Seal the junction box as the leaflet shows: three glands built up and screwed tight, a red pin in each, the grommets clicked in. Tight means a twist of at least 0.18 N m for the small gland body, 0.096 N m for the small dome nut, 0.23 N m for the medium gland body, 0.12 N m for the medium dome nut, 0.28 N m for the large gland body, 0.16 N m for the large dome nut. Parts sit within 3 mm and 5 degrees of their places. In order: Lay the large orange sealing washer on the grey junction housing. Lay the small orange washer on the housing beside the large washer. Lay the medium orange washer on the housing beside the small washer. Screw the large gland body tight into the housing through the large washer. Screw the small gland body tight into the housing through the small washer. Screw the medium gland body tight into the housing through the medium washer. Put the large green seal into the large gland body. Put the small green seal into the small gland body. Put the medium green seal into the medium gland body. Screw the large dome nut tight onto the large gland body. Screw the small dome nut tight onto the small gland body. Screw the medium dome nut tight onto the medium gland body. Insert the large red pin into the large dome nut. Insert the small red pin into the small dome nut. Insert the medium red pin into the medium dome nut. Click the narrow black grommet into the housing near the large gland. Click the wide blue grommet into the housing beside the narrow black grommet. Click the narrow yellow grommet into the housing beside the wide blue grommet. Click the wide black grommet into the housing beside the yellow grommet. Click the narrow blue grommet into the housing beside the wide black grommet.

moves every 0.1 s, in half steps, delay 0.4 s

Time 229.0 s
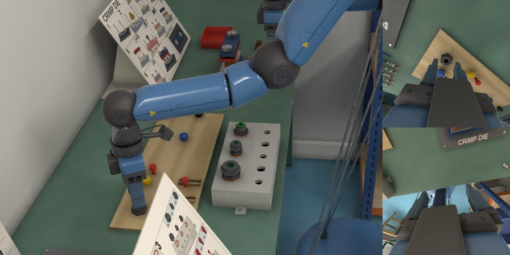C534 R542686615500600500521500598094e618652618 L451708491500600500474500597041e529637503

L500512500
L500504500
hold
hold
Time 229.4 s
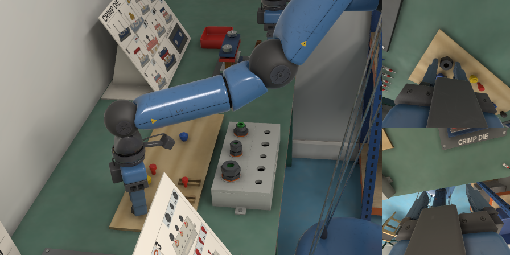C534 R541686615500600500521500598094e618652618 L451714491500600500474500597041e527636503

L500500500500500500460
hold
hold
hold
hold
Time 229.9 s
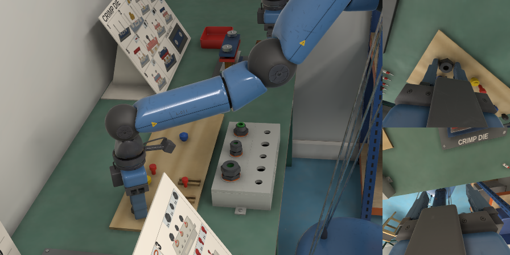C534 R542686615500600500521500598094e618652618 L451715491500600500474500597041e527636503

hold
hold
hold
L500488500
L502472500
